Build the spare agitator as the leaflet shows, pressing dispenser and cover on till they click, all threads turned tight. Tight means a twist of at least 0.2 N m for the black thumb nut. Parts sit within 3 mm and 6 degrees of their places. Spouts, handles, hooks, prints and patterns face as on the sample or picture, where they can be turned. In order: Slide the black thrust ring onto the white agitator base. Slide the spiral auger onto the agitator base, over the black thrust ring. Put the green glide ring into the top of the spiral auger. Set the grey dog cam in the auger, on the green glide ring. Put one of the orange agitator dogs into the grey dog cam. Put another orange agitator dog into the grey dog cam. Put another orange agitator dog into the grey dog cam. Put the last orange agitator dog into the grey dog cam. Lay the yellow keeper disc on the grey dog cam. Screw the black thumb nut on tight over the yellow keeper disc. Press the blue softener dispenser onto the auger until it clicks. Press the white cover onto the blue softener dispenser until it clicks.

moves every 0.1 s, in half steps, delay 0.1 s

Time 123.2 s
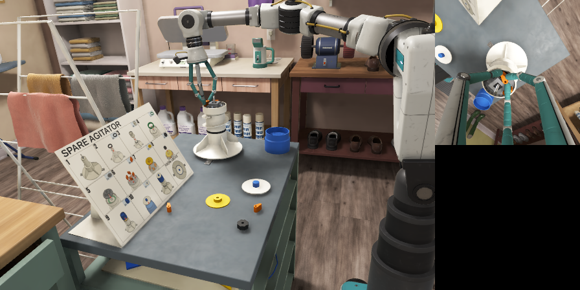C524 R481594564509599494502506600015t500481700i501501699m482511699e564523558

R500496498500496500500i501501500m499500500
R500498498500496500500t500498500i502501500m499500500
Rt500498500m498501499
R502496496t500497500i503502500m498501500
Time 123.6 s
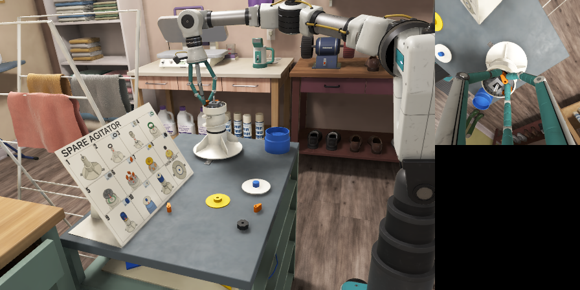C524 R481594564509599494500506600019t500478700i502502699m480511700e564523557

R502490496t500495500i510505500m495503500
R502484496t500497500i515508500m497502500
R502472498t500501500i514508501m499501500
R502462498m501499500
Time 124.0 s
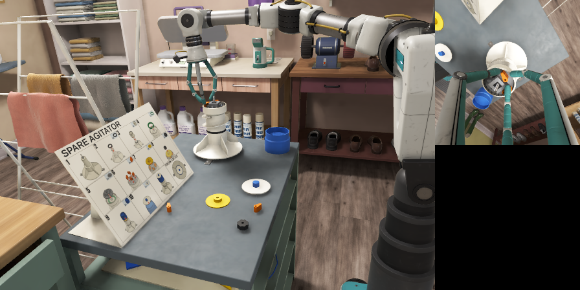C524 R481592564509599494500506600035t500475700i516509699m476514700e564522557

R502452498i504502500m503498500
R502450496
R502454496
R502466496
